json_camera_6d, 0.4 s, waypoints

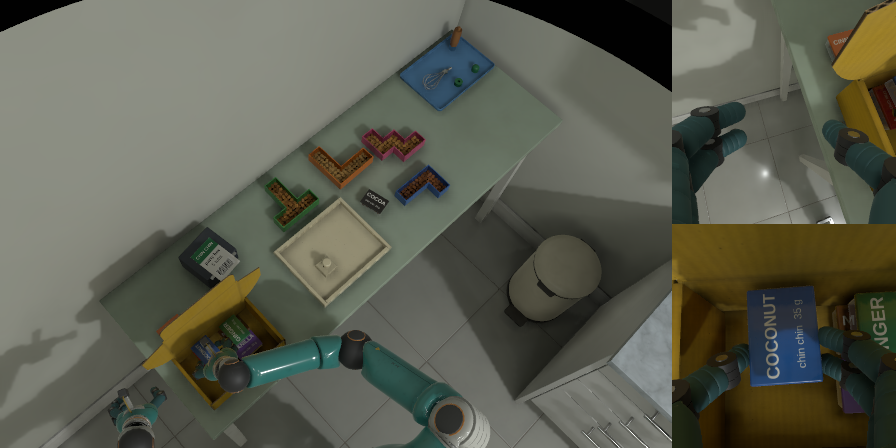R -323 341 1629, -40 0 92, 72 -61 32, 48, tips 0 -32 145, 12 32 147, -12 33 146. L -470 415 1499, -28 -16 95, 91 -35 21, 58, tips 0 39 146, 12 -37 147, -12 -37 147. Base. Camera 1714, 5 -40 -91
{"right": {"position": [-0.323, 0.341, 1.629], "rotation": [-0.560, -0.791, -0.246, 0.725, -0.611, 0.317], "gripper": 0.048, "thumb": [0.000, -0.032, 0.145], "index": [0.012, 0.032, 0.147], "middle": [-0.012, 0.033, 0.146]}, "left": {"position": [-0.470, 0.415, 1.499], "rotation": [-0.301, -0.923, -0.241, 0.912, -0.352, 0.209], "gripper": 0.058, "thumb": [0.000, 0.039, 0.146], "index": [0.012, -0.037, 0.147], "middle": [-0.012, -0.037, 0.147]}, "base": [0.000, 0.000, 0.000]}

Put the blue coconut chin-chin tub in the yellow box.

{"right": {"position": [-0.324, 0.350, 1.648], "rotation": [-0.555, -0.795, -0.244, 0.731, -0.606, 0.315], "gripper": 0.033, "thumb": [0.000, -0.030, 0.145], "index": [0.012, 0.030, 0.147], "middle": [-0.012, 0.031, 0.146]}, "left": {"position": [-0.470, 0.415, 1.499], "rotation": [-0.301, -0.923, -0.241, 0.912, -0.352, 0.209], "gripper": 0.059, "thumb": [0.000, 0.038, 0.146], "index": [0.012, -0.037, 0.147], "middle": [-0.012, -0.037, 0.147]}, "base": [0.000, 0.000, 0.000]}
